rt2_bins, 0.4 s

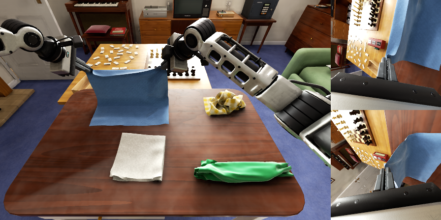R 629 4 989, 56 42 -71, -79 -1 -62, 2. L 627 298 980, 60 -21 -77, -79 0 -61, 2. Base. Head 0 46. Camera 121 0 1275, 70 0 -72, 0 -100 0

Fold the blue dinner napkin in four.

0 154 128 100 128 117 128 246 154 128 98 128 117 128 246 128 128 128 128 128
